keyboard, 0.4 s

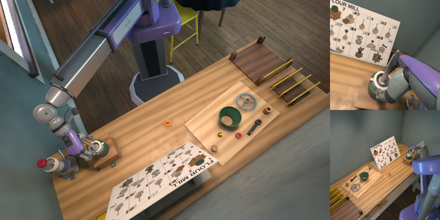R -358 696 156, 33 94 10, 30 0 -95, 49, tips 14 15 122, 23 79 123, 6 78 123, -8 28 64, -17 31 56. Base. Camera 843, -7 91 42, 100 8 0

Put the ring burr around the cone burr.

> f1 z3 thumb -1 -19 3 index 1 10 1 middle 0 12 3 ring 0 0 1
